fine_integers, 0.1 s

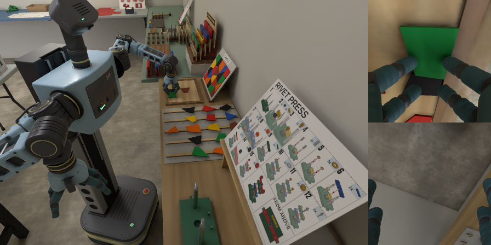R 249 -402 229, -1 0 -100, 73 68 0, 112, tips 19 -66 131, 19 66 131, -19 66 131, -19 -66 131. L 238 511 30, -10 21 -97, -91 -42 0, 27, tips 18 22 131, 19 -22 131, -19 -18 130, -19 18 130. Base. Camera 595 -650 747, -18 76 -63, 97 22 0
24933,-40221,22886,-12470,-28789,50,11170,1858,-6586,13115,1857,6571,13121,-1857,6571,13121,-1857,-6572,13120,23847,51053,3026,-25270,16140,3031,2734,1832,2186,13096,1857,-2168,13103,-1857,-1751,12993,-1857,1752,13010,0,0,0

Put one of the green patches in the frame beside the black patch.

24915,-40221,22889,-12474,-28793,48,11170,1858,-6583,13116,1857,6567,13123,-1857,6567,13123,-1857,-6567,13123,23753,51086,2897,-25271,16138,3029,1243,1842,1950,13089,1857,-1647,12962,-1857,-1746,12986,-1857,1750,13003,-15,16,-2
